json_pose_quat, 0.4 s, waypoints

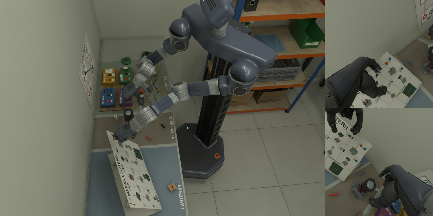R 463 -180 279, 0 0 -100, 97 -25 0, 48, tips 15 4 124, 15 90 125, 7 43 74, -10 41 65, -22 39 59. L 615 -6 298, 0 0 -100, -79 61 0, 50, tips 15 -14 124, 24 -79 125, 6 -80 126, -10 -40 66, -21 -39 59. Base. Camera 871 578 1379, -38 -45 -81, -77 64 0
{"right": {"position": [0.463, -0.180, 0.279], "rotation": [0.001, -0.791, -0.612, -0.001], "gripper": 0.048, "thumb": [0.015, 0.004, 0.124], "index": [0.015, 0.090, 0.125], "middle": [0.007, 0.043, 0.074], "ring": [-0.010, 0.041, 0.065], "little": [-0.022, 0.039, 0.059]}, "left": {"position": [0.615, -0.006, 0.298], "rotation": [0.000, 0.439, -0.899, -0.001], "gripper": 0.050, "thumb": [0.015, -0.014, 0.124], "index": [0.024, -0.079, 0.125], "middle": [0.006, -0.080, 0.126], "ring": [-0.010, -0.040, 0.066], "little": [-0.021, -0.039, 0.059]}, "base": [0.000, 0.000, 0.000]}

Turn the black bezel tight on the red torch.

{"done": true}
